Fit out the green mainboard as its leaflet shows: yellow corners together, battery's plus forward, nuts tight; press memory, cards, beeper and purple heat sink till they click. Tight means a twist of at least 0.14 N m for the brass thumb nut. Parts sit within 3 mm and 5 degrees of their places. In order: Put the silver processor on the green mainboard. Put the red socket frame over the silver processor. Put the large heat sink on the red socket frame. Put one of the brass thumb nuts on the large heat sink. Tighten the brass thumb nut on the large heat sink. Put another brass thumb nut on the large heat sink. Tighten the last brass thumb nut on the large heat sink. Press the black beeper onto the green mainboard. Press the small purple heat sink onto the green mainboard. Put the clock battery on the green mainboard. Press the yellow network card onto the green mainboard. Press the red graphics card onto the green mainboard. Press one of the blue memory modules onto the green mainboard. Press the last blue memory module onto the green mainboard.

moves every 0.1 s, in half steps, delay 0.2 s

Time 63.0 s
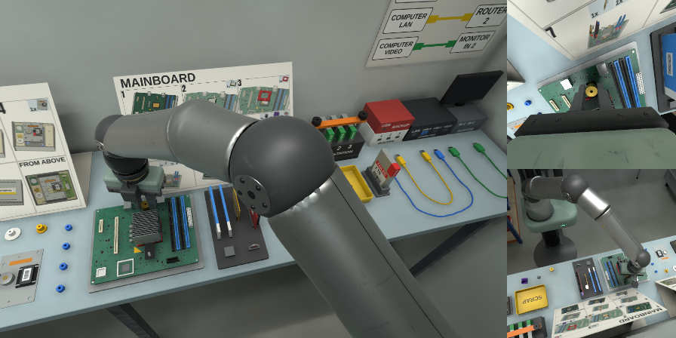C552 R448657344500600500596500473021e510556293

R499500497500606500500
R499500497500604500500e485502483
R499500497500604500500
R499500497500606500500
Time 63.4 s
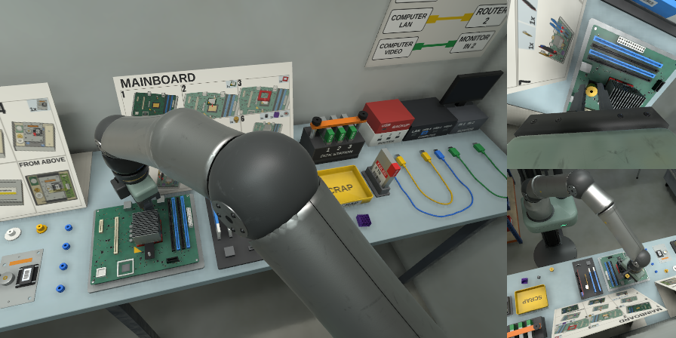C552 R448657344500600500546500411021e506556288

R498500499500606500500
R498500499500596500500
R498500499500560500500
hold
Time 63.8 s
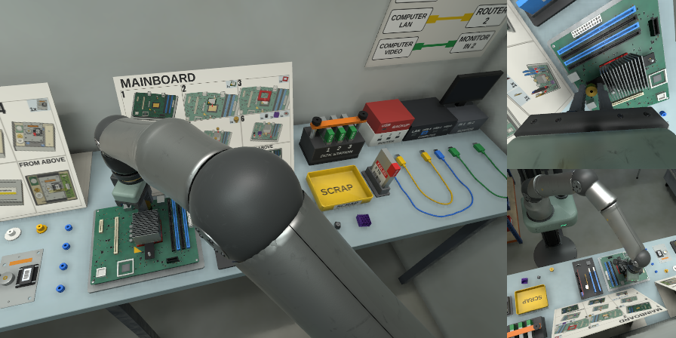C552 R448657344500600500468500405021e502558283

hold
hold
R500500500500500500514
R500500500500500500506
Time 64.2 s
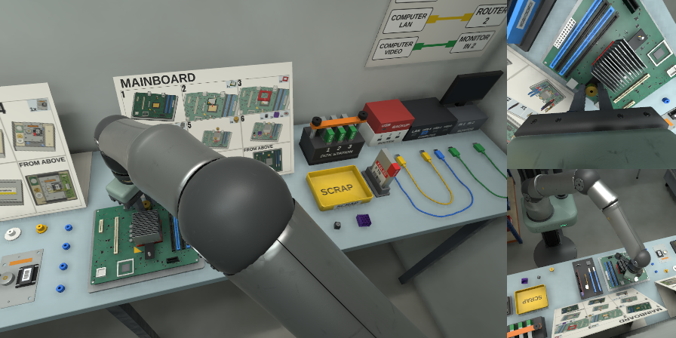C552 R448657344500600500452500412021e501558283

hold
hold
R500502500500490500500
R500502500500476500500
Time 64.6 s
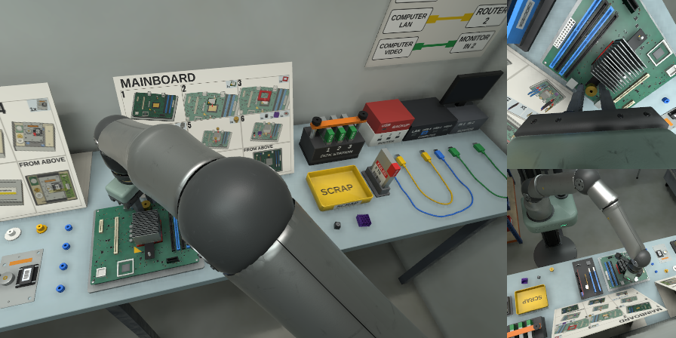C552 R448657344500600500452500412027e501558283

R500500500500452500500
R500500500500422500500
R502500501500404500500
R500500500500398500500
